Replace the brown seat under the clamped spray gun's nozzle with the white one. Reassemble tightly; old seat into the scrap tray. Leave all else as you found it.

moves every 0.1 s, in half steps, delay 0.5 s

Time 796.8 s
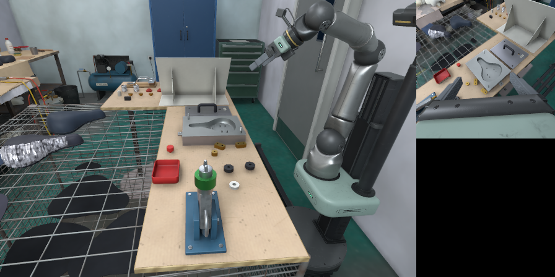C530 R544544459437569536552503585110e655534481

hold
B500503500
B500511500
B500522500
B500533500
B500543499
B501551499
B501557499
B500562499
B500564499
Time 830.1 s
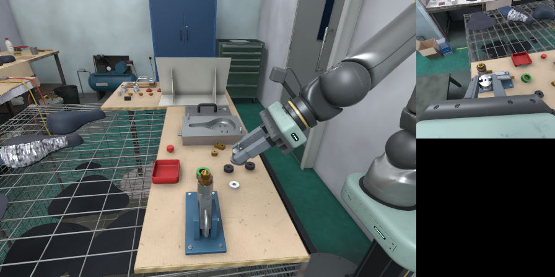C530 R520568349424565500500500600028e638490384

R500606498e392534510
R500602500
R500580498
R500558498
R500530500
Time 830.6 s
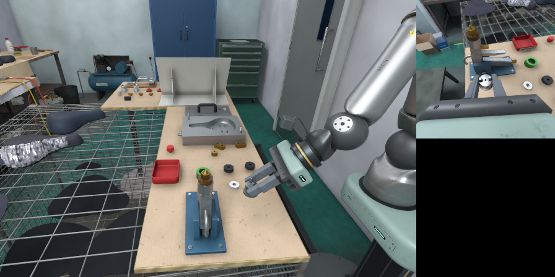C530 R525597350424565500500499600028e619494384

hold
hold
hold
R500504500
R500508500
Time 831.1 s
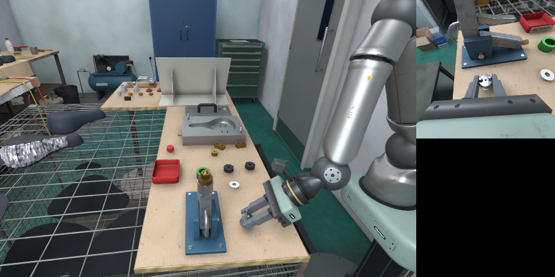C530 R525619350424565500499499600028e599503385

R498512500
R500510500
R500506500500498502500
hold
hold
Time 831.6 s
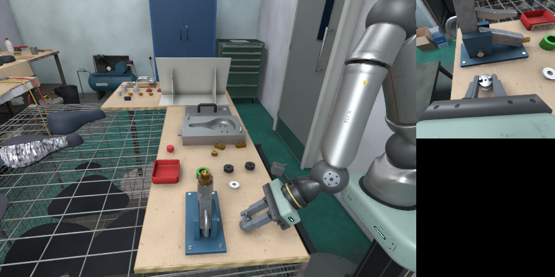C530 R525620350424565500499499600028e598504385

R500502500500500498510
R500502500500500498509
hold
hold
hold
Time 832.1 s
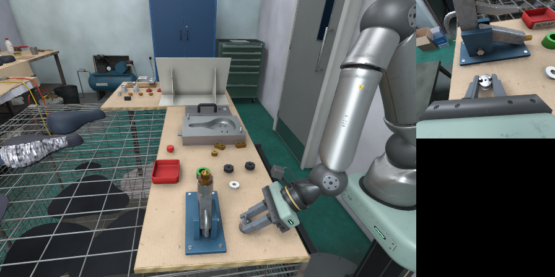C530 R525622350424565499498500600028e596505386

hold
R500474500
R500450500498502500500
R504444503492510490500
R504450503486518479500
R504450499483520474500
R501456496482518476500
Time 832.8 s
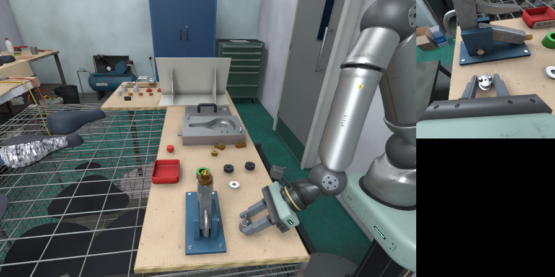C530 R525621350424565499498499600037e598503386

R498466498484518479500
R500470500486520479500e508496522
R500470500486520477495e498500532
R496460499479534473500e494502531
R491446496469558470500e489504524
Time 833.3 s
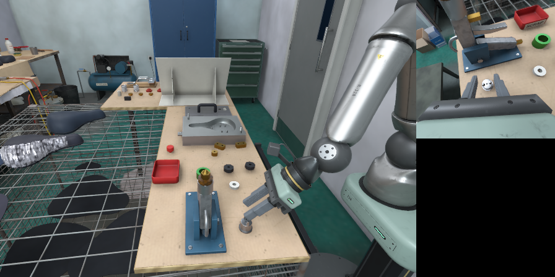C530 R526606350435576501512509599037e615495384

R485434495463576468500e480508517
R477432491463588470500
R473434493469594472500
R469434492473596472500
R463440493479598473500
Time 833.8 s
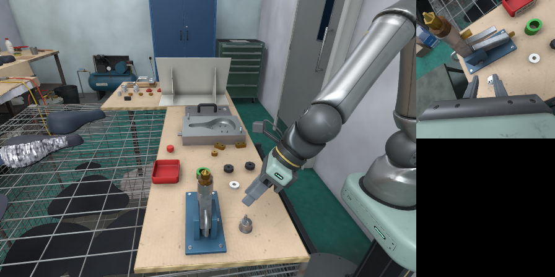C530 R524596350453588501541521589032e615495391

R459448492485600475500
R465464491487600481500
R478480496490602490500
R486490497491604496500
R486494497493604497500
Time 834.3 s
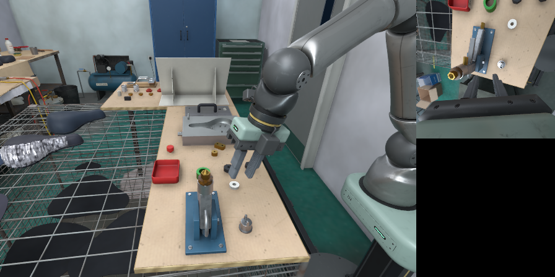C530 R517577348480598500597520516032e604500390

R486496499494604497500
R484496497494604497500
R484496497494604497500
R486496497496604497500
R486496497496604497500e487512485
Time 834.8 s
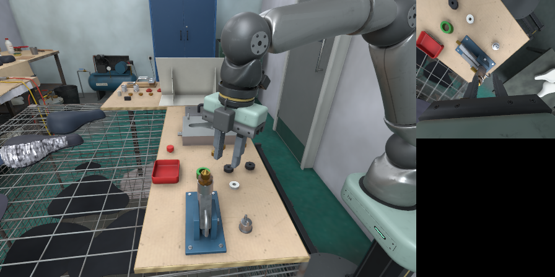C530 R510569346493600500568504426032e595505384

R484498497496606497500e484514487
R482498499496606497500
R484498497498604498500
R484500497498604498500
R488502498498604498500
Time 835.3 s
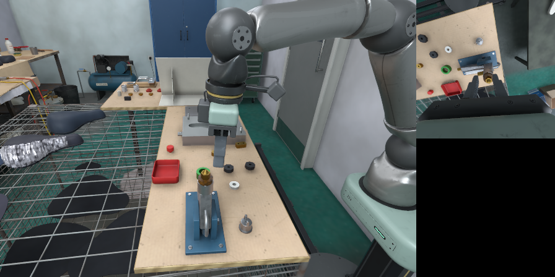C530 R506568345497600500474499403032e592508378

R490508498498604498500
R493510497500602500500
R494512499500586500500
R498508500500560500500
R498506502500534500500
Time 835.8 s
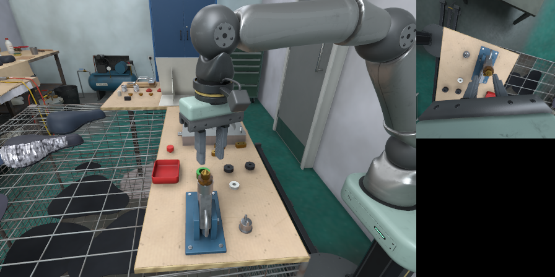C530 R502568345499600500405499470032e588512373

hold
R500500500
hold
hold
hold
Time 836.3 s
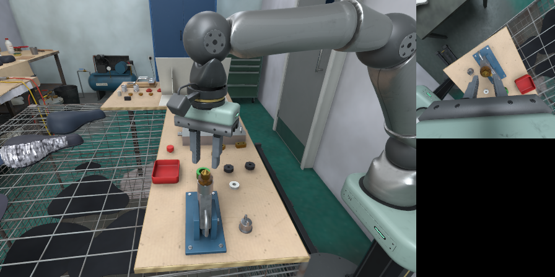C530 R500570344500600500411500545032e587513369

R500520500500496500500
R500538500500492500500
R500538500500494500500
R502528500
R502516500
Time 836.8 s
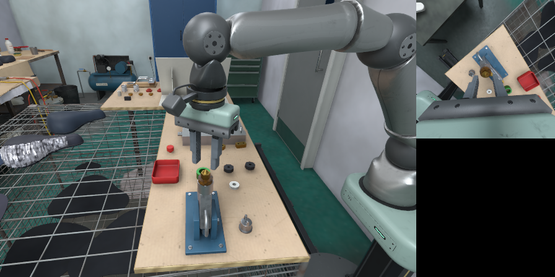C530 R500570344500600500412500547032e587513369

hold
hold
R498500500500500500468
hold
R500500500
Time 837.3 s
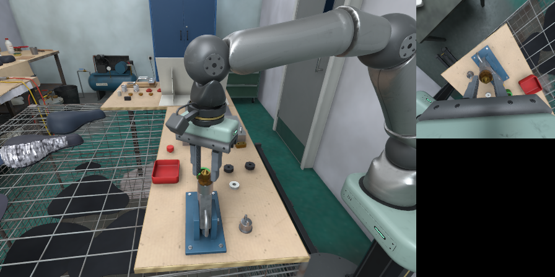C530 R500579344500600500410500543032e587513369

hold
hold
hold
R500500500500454500500
R500500500500410500500
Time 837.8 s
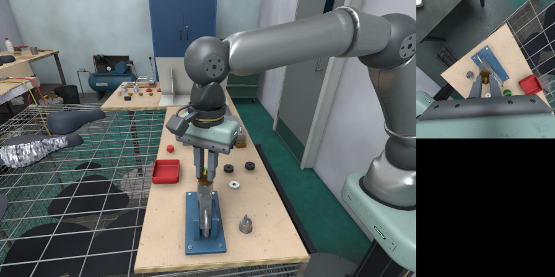C530 R500579344500600500410500543016e587513369

R500500500500398500500
R500500500500398500500e491502523
R500500500500396500500
R500500500500396500500
R500500500500396500500
R500500500500396500500
R500500500500396500500
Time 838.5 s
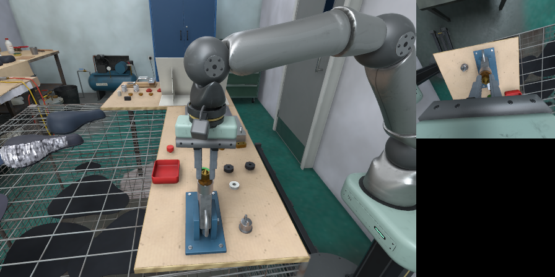C530 R500578344500600500402500482016e586514373

R500500500500396500500
R500500500500396500500
R500500500500396500500
R500500500500396500500
R500500500500396500500e491506525
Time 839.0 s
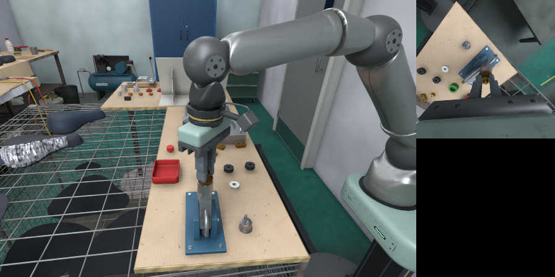C530 R500578344500600500462500407016e584514378

R500500500500396500500
R500500500500396500500
R500500500500396500500
R500500500500396500500
R500500500500396500500
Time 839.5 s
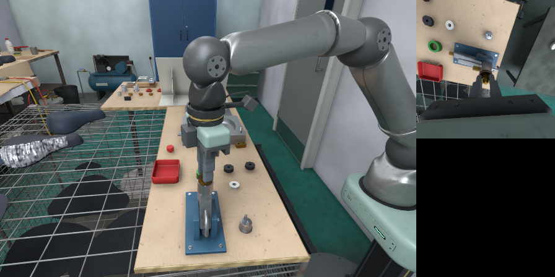C530 R500578344500600500557500418016e582516383

R500500500500398500500
R500500500500398500500
R500500500500396500500
R500500500500396500500e488516522
R500500500500396500500
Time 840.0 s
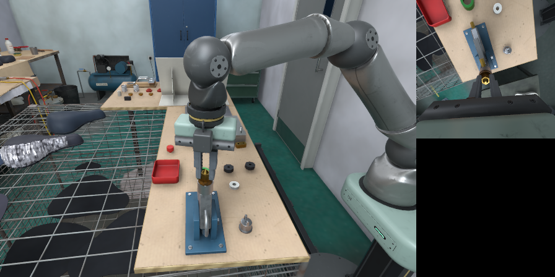C530 R500578344500600501600500504016e580518388

R500500500500396500500
R500500500500396500500
R500500500500396500500
R500498500500402500500
R500498500500440500500
